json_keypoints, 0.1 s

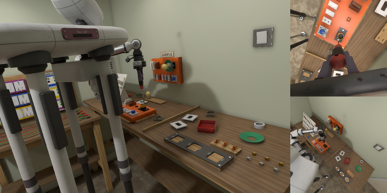R 573 4 272, 0 0 -100, 95 30 0, 31. Base. Camera -395 -673 465, 80 54 -26, 53 -84 -13
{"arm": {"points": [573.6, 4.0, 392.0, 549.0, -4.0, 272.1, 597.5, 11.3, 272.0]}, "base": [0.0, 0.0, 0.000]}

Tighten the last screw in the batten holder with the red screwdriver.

{"arm": {"points": [577.4, 13.0, 395.7, 563.0, -1.8, 275.7, 591.6, 27.8, 275.7]}, "base": [-0.1, 0.1, 0.000]}
